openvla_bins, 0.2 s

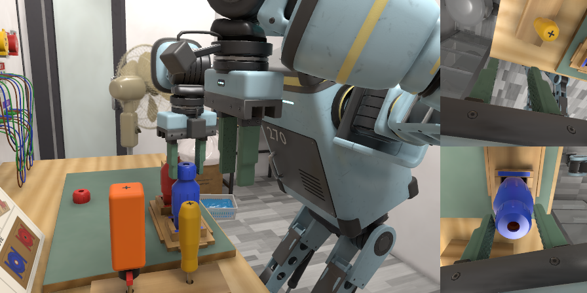R -70 49 654, -5 97 25, 81 -11 57, 50. L 20 29 397, -3 97 25, -41 -24 88, 39. Base. Camera 383, 5 -97 -25

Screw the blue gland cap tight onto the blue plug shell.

128 128 128 132 47 107 116 128 128 128 128 128 128 90 128 128 128
